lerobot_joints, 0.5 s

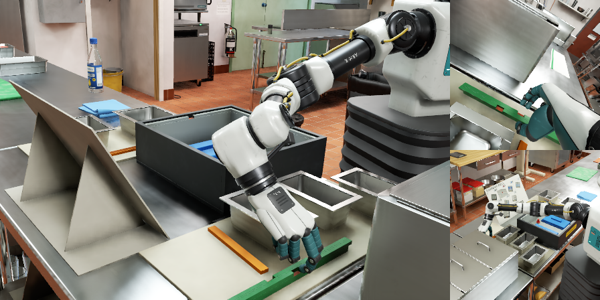R joints 19 67 56 96 -78 -50, 386 -624 952, -7 19 -98, 93 36 0, 34, tips 14 22 124, 24 71 125, 7 72 125, -10 40 66, -22 39 59. Torso joints 398. Base. Camera 965 -986 1395, -87 34 -35, 34 94 4
{"j1.pos": 19.3, "j2.pos": 66.8, "j3.pos": 56.5, "j4.pos": 96.4, "j5.pos": -78.1, "j6.pos": -50.3, "grip.pos": 36, "thumb_x.pos": 14.5, "thumb_y.pos": 22.0, "thumb_z.pos": 124.0, "index_x.pos": 24.0, "index_y.pos": 71.3, "index_z.pos": 125.0, "middle_x.pos": 6.6, "middle_y.pos": 71.7, "middle_z.pos": 125.3, "ring_x.pos": -9.9, "ring_y.pos": 40.1, "ring_z.pos": 66.1, "little_x.pos": -21.5, "little_y.pos": 38.8, "little_z.pos": 59.5, "t1.pos": 398.0, "forward.pos": 0.0, "left.pos": 0.0, "turn_left.pos": 0.0}

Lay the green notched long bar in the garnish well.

{"j1.pos": 22.1, "j2.pos": 63.2, "j3.pos": 51.7, "j4.pos": 92.3, "j5.pos": -78.3, "j6.pos": -53.5, "grip.pos": 36, "thumb_x.pos": 14.6, "thumb_y.pos": 22.1, "thumb_z.pos": 124.1, "index_x.pos": 24.1, "index_y.pos": 71.4, "index_z.pos": 125.0, "middle_x.pos": 6.6, "middle_y.pos": 71.7, "middle_z.pos": 125.3, "ring_x.pos": -9.9, "ring_y.pos": 40.2, "ring_z.pos": 65.6, "little_x.pos": -21.2, "little_y.pos": 38.6, "little_z.pos": 59.6, "t1.pos": 398.0, "forward.pos": 0.1, "left.pos": 0.1, "turn_left.pos": 0.0}
